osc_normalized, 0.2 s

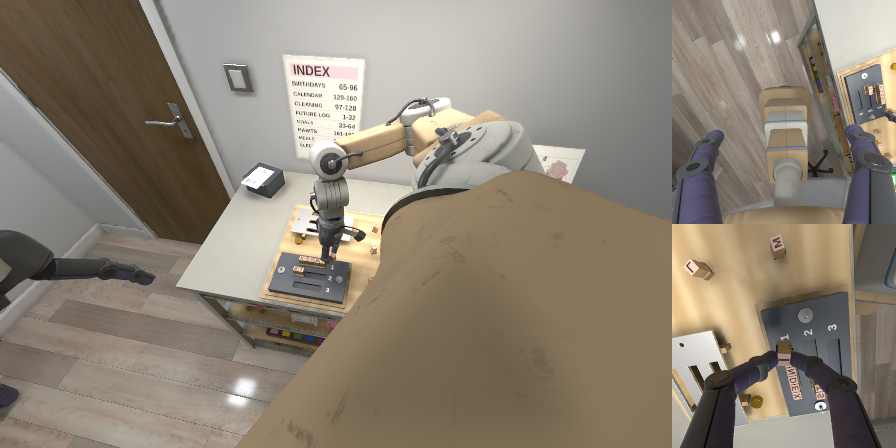R 253 -396 106, 0 0 -100, -8 100 1, 8, tips 0 -13 145, 0 12 146. L 347 -2 408, 0 0 -100, 0 -100 0, 126, tips 0 75 146, 0 -74 147. Base. Head -60 50. Camera 53 -71 698, 32 -56 -77, -87 -50 0

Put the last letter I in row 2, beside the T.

[0.188, 0.219, -0.036, 0.005, -0.005, 0.241, 1.00, 0.000, 0.000, 0.000, 0.000, 0.000, 0.000, 0.002, 0.001, 0.000, 0.000, 0.000, 0.000, -1.00, 0.000, 0.000, 0.000, 0.000, 0.000, 0.000, 0.000, 0.000, 0.000, 0.000, 0.000]
